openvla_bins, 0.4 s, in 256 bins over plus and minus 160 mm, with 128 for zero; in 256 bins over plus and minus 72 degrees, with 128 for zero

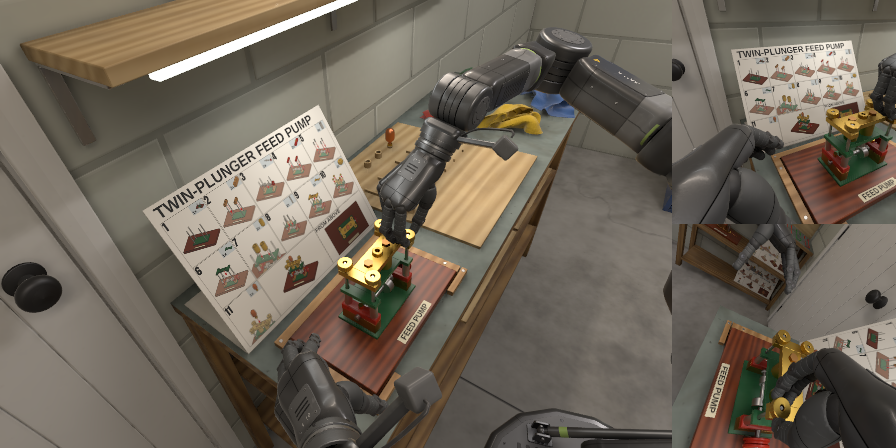R 122 17 650, 8 75 66, -82 42 -39, 15, tips 10 31 123, 24 61 125, 6 63 125, -10 40 60, -21 40 54. L 10 187 483, 36 22 91, 74 53 -42, 96, tips 15 12 123, 21 -106 124, 4 -106 125, -13 -107 122, -28 -104 102. Base. Camera 610, -8 -75 -65

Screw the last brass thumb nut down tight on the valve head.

127 128 128 130 156 152 1 132 134 125 127 125 127 128 124 126 128 129 126 128 129 126 128 128 128 128 128 128 255 128 128 128 128 128 128 128 128 128 128 128 128 128 128 128 128 128 128
